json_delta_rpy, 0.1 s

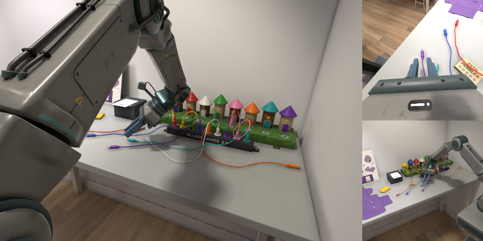R 587 113 913, -30 69 -65, 91 40 0, 22. Base. Camera -2 -196 1228, 90 19 -38, 22 -98 3

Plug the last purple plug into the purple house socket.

{"arm": {"position": {"x": -0.5, "y": 0.9, "z": -1.5}}}
